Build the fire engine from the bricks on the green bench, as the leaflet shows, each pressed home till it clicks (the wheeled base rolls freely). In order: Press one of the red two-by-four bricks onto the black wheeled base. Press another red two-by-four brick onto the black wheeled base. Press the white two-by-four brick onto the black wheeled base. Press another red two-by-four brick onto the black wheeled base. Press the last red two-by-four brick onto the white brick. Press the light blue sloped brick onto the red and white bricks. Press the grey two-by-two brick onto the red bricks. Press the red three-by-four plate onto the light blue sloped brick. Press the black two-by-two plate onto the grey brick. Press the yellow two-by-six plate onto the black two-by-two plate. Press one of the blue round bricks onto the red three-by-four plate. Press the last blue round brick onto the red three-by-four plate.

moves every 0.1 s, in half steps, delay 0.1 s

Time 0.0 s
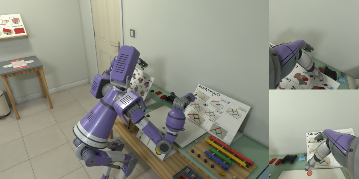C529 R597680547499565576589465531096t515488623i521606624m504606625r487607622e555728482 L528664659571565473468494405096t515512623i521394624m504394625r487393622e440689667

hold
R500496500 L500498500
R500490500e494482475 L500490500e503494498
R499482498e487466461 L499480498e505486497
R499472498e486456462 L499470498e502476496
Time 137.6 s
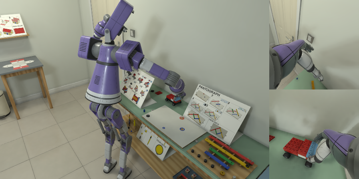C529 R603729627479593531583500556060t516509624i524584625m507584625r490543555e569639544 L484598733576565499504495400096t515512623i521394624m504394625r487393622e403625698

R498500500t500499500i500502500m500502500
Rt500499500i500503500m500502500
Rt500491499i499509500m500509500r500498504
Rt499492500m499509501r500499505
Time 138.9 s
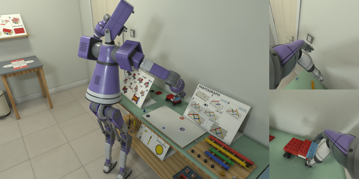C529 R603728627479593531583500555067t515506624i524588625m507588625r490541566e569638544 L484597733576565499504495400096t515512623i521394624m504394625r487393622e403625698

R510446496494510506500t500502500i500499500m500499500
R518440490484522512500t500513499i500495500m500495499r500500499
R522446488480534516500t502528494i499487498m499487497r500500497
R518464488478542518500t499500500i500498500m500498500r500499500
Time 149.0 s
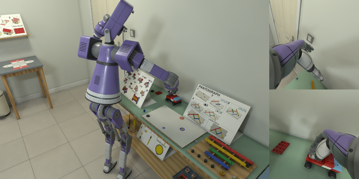C529 R590728648480593532583499555025t515524624i525563625m507564623r490543556e569646555 L483598733576565499504495400096t515512623i521394624m504394625r487393622e403625697

hold
hold
R498514496
R498510498t504540483i496481493m498485494
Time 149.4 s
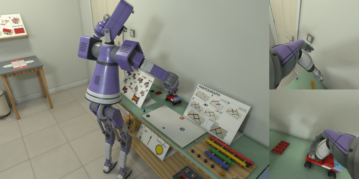C529 R590728648480593532584499555025t516524624i525563625m507564623r490543556e569646555 L483598733576565499504495400096t515512623i521394624m504394625r487393622e403625698

R498506500t503537485i496483494m498486495
R500502500t503534487i496485495m498487496
R500502500t503532488i497485495m499488496
R500502500t504530489i498486495m499489496
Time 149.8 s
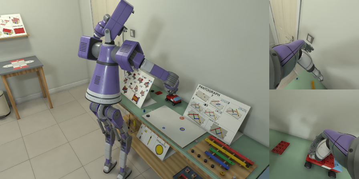C529 R590728648480593531583500555026t515524624i524564625m506564623r490543556e569645556 L484597733576565499504495400096t515512623i521394624m504394625r487393622e403625698

Rt504529490
Rt503529491i498486496m499489497
Rt503528491i498487496m500490497
hold
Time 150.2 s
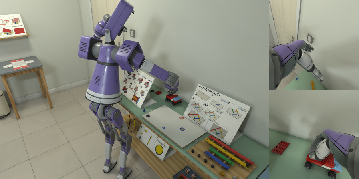C529 R590728648480593531583500555026t514523624i524564625m506564624r490543556e569645556 L484597733576565499504495400096t515512623i521394624m504394625r487393622e403625698

hold
Rt503528492
R500500500t503527492
R500496500
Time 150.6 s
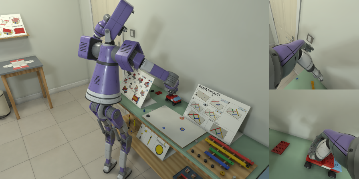C529 R590728648480593531584500555026t515523625i524564625m507564624r490543556e569645556 L484597733576565499504495400096t515512623i521394624m504394625r487393622e403625698

hold
R504498502500500502500t502521494i499491497m499493497
Rt502519495i499492498m499493498
hold
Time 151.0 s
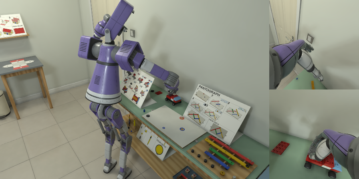C529 R590728648479593531584500555026t515523624i524564625m506565624r490543556e569645556 L484597733576565499504495400096t515512623i521394624m504394625r487393622e403625698

R502504500i499491497
R502506500
R502508500t502520495i498490497m499492497
R502508500500496500500t502524494i498490497m499492497
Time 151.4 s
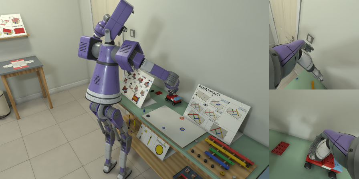C529 R590728648479593531583500555026t515522624i524563625m506564624r490543556e569645556 L483597733576565499504495400096t515512623i521394624m504394625r487393622e403625698

Rt502527492i498489497m499491497
R500506496t503528492
R498506496500502502500
R500506500500508502500e500502504
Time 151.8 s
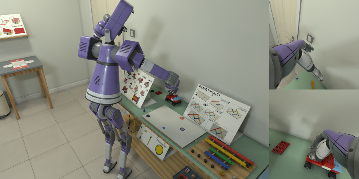C529 R590728648479592532583500556026t515522625i523563625m506563623r490543556e569645556 L484597733576565499504495400096t515512623i521394624m504394625r487393622e403625698

R502506500498510500500
R500506498498504500500
R500508498
R502508500500496500500
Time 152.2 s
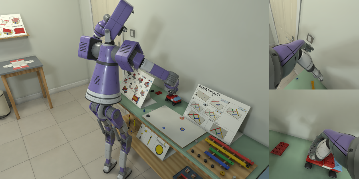C529 R590728648480593532585500553026t514522625i523563625m506563623r490543556e569645556 L483597733576565499504495400096t515512623i521394624m504394625r487393622e403625698

hold
hold
hold
hold
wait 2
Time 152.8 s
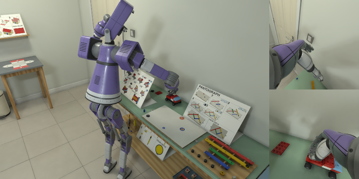C529 R590728648480593532584500555026t514522625i523563625m506563623r490543556e569645556 L483597733576565499504495400096t515512623i521394624m504394625r487393622e403625698

R502502500
R500496500
R502496500
R504498500t502524493i499490496
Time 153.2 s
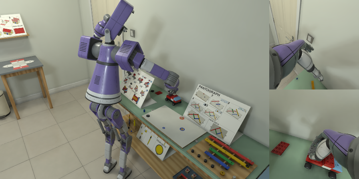C529 R590728648480593532584500555026t514523625i523564625m506564624r490543556e570644556 L484597733576565499504495400096t515512623i521394624m504394625r487393622e403625698

R504502500t501519495i499492497m500493497
hold
R500504500
R500506500500498502500t501521494i499491497m500492497
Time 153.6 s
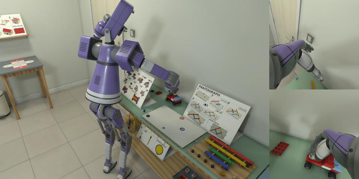C529 R591728648480593532584500554026t515523625i523564625m506564624r490543556e570644556 L484597733576565499504495400096t515512623i521394624m504394625r487393622e403625698

R502506502500496502500t501523494i499490497m500491497
R504506502500494500500t501526493i499489497m500491497
R500506498t501528492
R496506496
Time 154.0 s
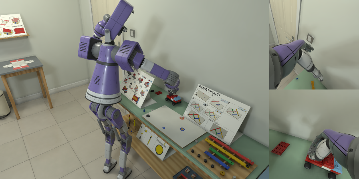C529 R591728648478592531582500557026t516522625i524563625m506563623r490543556e570644557 L483597733576565499504495400096t515512623i521394624m504394625r487393622e403625698

R498506498500506500500
R502504500500512502500
hold
R500506498498500500500
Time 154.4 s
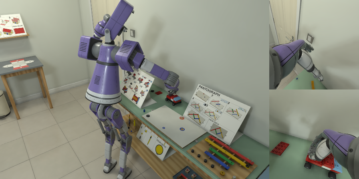C529 R591728648480592532585500553026t514522625i524563625m507563623r490543556e569645556 L483597733576565499504495400096t515512623i521394624m504394625r487393622e403625698

R500506498498496500500
R502506500500496500500
hold
hold
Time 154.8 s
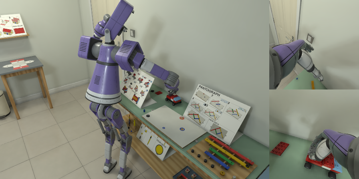C529 R591728648479592532584500555026t515522625i524563625m507563623r490543556e569645556 L483597733576565499504495400096t515512623i521394624m504394625r487393622e403625698

hold
hold
hold
R500500500
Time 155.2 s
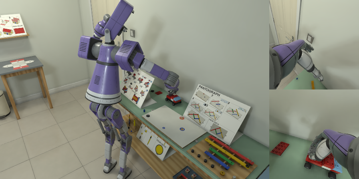C529 R590728648479592532584500555026t515522625i524563625m507563623r490543556e569645556 L483597733576565499504495400096t515512623i521394624m504394625r487393622e403625698

R500496500
R502496502
R504498500m499490496
R504500500
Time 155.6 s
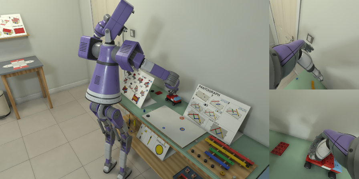C529 R591728648479593532584500554026t515523625i524563625m507564624r490543556e570644556 L484597733576565499504495400096t515512623i521394624m504394625r487393622e403625698

R502502500
R500504500t500520495i499492498m500493497
R500506500t500522494i499491497m500492497
R502506502500498500500t500520495i499492498m499493498
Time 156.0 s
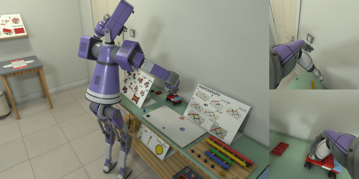C529 R591728648479592532584500554026t515522625i524563625m506563624r490543556e570645557 L484597733576565499504495400096t515512623i521394624m504394625r487393622e403625698

R504506502498494500500t500523494i499491497m499492497
R502506498t501526493i499491497m499492497
R498506494t501528491i499490496m500491496
R498506498500506500500
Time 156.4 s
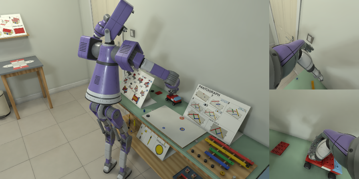C529 R591728648479593531582500557026t515522625i524563625m506563623r490543556e570644557 L484597733576565499504495400096t515512623i521394624m504394625r487393622e403625698

R502504502500512500500i498490497
R500504500t500527492
hold
R500504498500496502500
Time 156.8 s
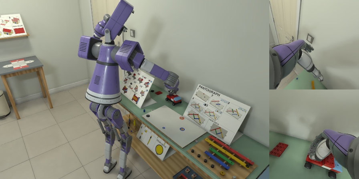C529 R591728648480593532585500552026t514522624i524563625m507564623r490543556e569646556 L484597733576565499504495400096t515512623i521394624m504394625r487393622e403625698

R502504498500494502500
hold
hold
hold
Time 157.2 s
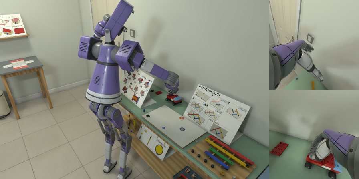C529 R591728648479592532584500554026t514522624i524563625m507563623r490543556e569645557 L484597733576565499504495400096t515512623i521394624m504394625r487393622e403625698

hold
hold
R500500500t502527492i499489497
R500494500
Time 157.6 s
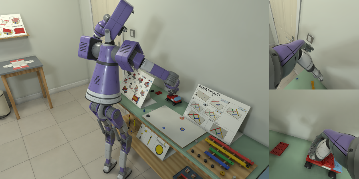C529 R591728648479592532584500554026t514522624i524563625m507563623r490543556e569645557 L484597733576565499504495400096t515512623i521394624m504394625r487393622e403625698

R502494500
R504498500500500500500t501520496i499493498m499492498
R504502500t501519496
Rm499492497
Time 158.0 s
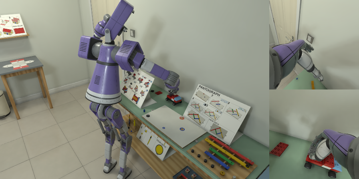C529 R592728648479593532584500554026t514523625i524564625m506564624r490543556e570644557 L484597733576565499504495400096t515512623i521394624m504394625r487393622e403625698

R500504502
R500506500t502520495
R502506500500498500500t502521494i499492497
R506506500500494500500t502524493i498491497m500491497
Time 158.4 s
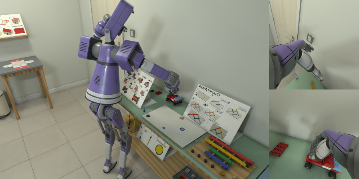C529 R592728649479592532584500554026t514522625i524563625m506563623r490543556e570645557 L484597733576565499504495400096t515512623i521394624m504394625r487393622e403625698

R502504498t502527492i498490497m500491496
R498504496498500500500t502529492m499491497
R498504498498508500500
R502504500500512500500t502528492i499489497
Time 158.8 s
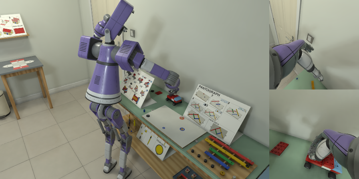C529 R592728648479593531583500555026t514522625i524563625m506563623r490543556e570645557 L484597733576565499504495400096t515512623i521394624m504394625r487393622e403625698

R500506500
R498506498
R500506498498498500500
R502506498498494502500
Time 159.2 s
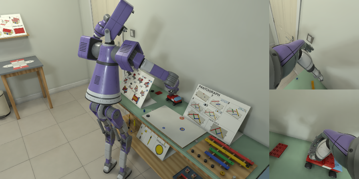C529 R592728649481593533585500552026t514522625i524563625m506564623r490543556e569646557 L484597733576565499504495400096t515512623i521394624m504394625r487393622e403625698

hold
hold
hold
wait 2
R500500500
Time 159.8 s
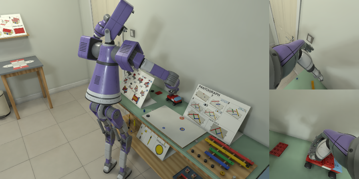C529 R592728648479593532584500554026t514522625i524563625m506563623r490543556e570645557 L484597733576565499504495400096t515512623i521394624m504394625r487393622e403625698

R500496500
R502496500500500500500
R504498500t503524493i498490496m500491496
R504500500t502519495i498492497m500493497
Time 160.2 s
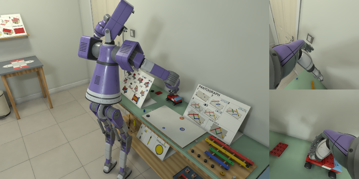C529 R592728648480593532584500554026t514523625i524563626m505564624r490543556e570645557 L484597733576565499504495400096t515512623i521394624m504394625r487393622e403625698

hold
R500504500
R500506500
R502506502500496500500
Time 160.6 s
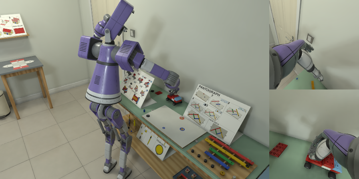C529 R592728649479593532584500554027t515522625i524564625m506564623r490543556e570645557 L484597733576565499504495400096t515512623i521394624m504394625r487393622e403625698

R504506502500494500500t501522494i499491497m500492497
R500504498t501525493i499490497m500491497
R496504494t501528492i499489497m500491497
R500504498500508500500
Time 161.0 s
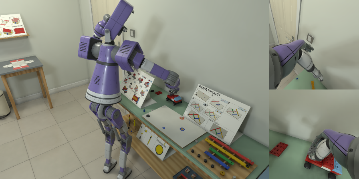C529 R592728649479593531583500556026t515522625i524563625m506563623r490543556e570644557 L484597733576565499504495400096t515512623i521394624m504394625r487393622e403625698

R502504502500514502500
R500504500
R500506498498500500500
R500506498498494500500
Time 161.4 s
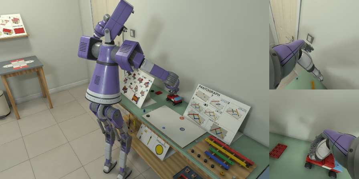C529 R592728649480592533586500551026t514522625i524563625m506563623r490543556e569646557 L483597733576565499504495400096t515512623i521394624m504394625r487393622e403625698

R502506500500494500500
hold
hold
hold
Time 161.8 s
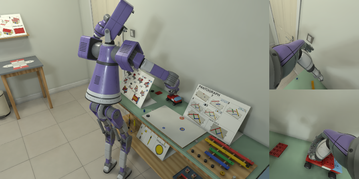C529 R592728649480592532584500554026t515522625i524563625m506563623r490543556e569645557 L483597733576565499504495400096t515512623i521394624m504394625r487393622e403625698

hold
hold
R500500500
R500494500
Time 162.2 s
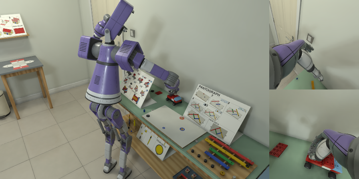C529 R592728649480592532584500554026t515522625i524563625m506563623r490543556e569645557 L484597733576565499504495400096t515512623i521394624m504394625r487393622e403625698

R502494502
R504498500t502525493i498490496
Rt502527492i498489496m499489496
R502502500t501520495i498492497m499493497
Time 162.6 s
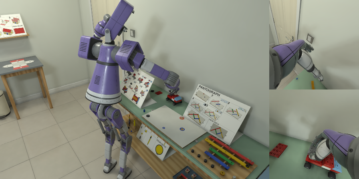C529 R593728649480593532584500554026t515522625i524563625m506563624r490543556e570645557 L484597733576565499504495400096t515512623i521394624m504394625r487393622e403625698

R502504500i499492498
R500506500m500493497
R502506502498496500500
R504506502498494500500t501522494i498491497m500492497
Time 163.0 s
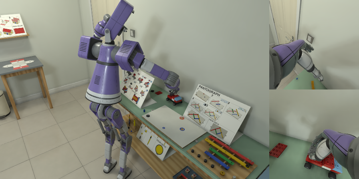C529 R593728649480592532584500554026t515522625i524563625m506563623r490543556e570645557 L484597733576565499504495400096t515512623i521394624m504394625r487393622e403625698

R502504500t501526493i498490497m500492497
R496504496t501528492i498489497m499491497
R498504498500508500500
R502504500500514500500i499488496
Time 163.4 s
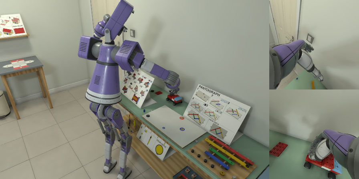C529 R593728649479593531583500555026t515522625i524563625m506563623r490543556e569645557 L484597733576565499504495400096t515512623i521394624m504394625r487393622e403625698

Rt502527492m500490496
R500506498
R500506500500496502500
R502506500500492502500
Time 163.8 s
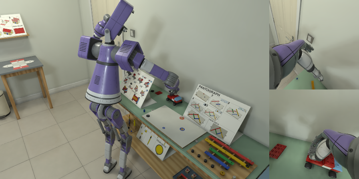C529 R593728649481593533586500551026t514522625i525563625m507563623r490543556e569646557 L484597733576565499504495400096t515512623i521394624m504394625r487393622e403625698

hold
hold
R500504500
hold
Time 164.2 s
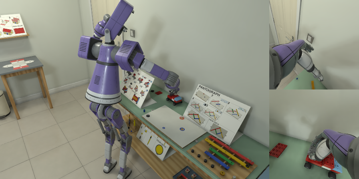C529 R593728649479592532584500554026t515522625i525562625m507563623r490543556e569645557 L484597733576565499504495400096t515512623i521394624m504394625r487393622e403625698

hold
R500510498t503533489i497487495m499489496
R500514498t505545481i496481492m499483492
R498518496t505546479i496480492m499482492
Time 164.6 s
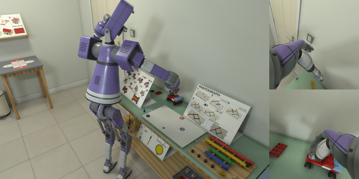C529 R593728649479592532584500554026t515522625i524562625m506563622r490543556e569645557 L483597733576565499504495400096t515512623i521394624m504394625r487393622e403625698

R498520496t505546479
R498524494
R498526494
R498526494t505546479m497483494
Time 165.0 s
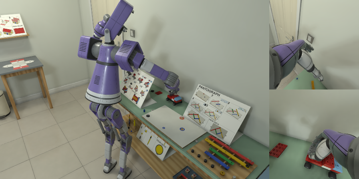C529 R593729649480592533584499554025t516523625i523562625m508563622r490543556e569646557 L483597733576565499504495400096t515512623i521394624m504394625r487393622e403625697

R498526494
hold
hold
hold
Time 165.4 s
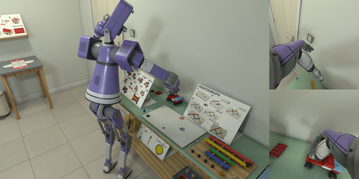C529 R593729649480592533584499554025t515523625i523563625m507563622r490543556e569646557 L483598733576565499504495400096t515512623i521394624m504394625r487393622e403625697

R500514498t502525492i499489496m499491497
R500502500t499500500i500499500m500499500
R500500502t500499500i500501500m500501500
Rt500499500i500502500m500502500
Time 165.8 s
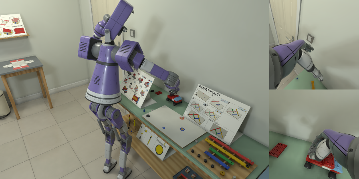C529 R593728649479592532584500554028t514520625i523563625m506563623r490543556e570645557 L484598733576565499504495400096t515512623i521394624m504394625r487393622e403625698

Rt501500500i500502500m500503500
Rt500499499i500503500m500503500
Rt500495499i500509500m500511502r500499504
Rt500497500i500509500m500514503r500498506
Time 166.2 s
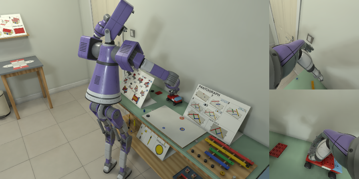C529 R593728649479592532584500554032t515519624i523567625m506565622r490543556e569645557 L484597733576565499504495400096t515512623i521394624m504394625r487393622e403625698

Rt500499500m500516503r500497507
Rt500502500m500514503r500499505
Rm500504501r500500504
Ri500501500m500495500
